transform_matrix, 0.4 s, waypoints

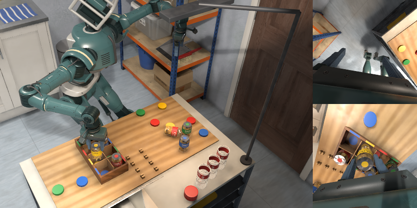R 299 -539 149, 1 0 -100, -99 -16 -1, 51. L 461 264 252, 0 0 -100, 0 -100 0, 110. Base. Camera 842 -1372 1292, -22 71 -67, 94 33 4
right matrix: 0.164 -0.986 0.012 0.299 -0.987 -0.164 0.000 -0.539 0.002 -0.012 -1.000 0.149; gripper: 0.051
left matrix: 1.000 0.003 0.000 0.461 0.003 -1.000 -0.001 0.264 0.000 0.001 -1.000 0.252; gripper: 0.110
base: 0.000 0.000 0.000

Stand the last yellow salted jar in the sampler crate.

right matrix: 0.164 -0.986 0.013 0.299 -0.986 -0.164 0.000 -0.540 0.002 -0.013 -1.000 0.100; gripper: 0.049
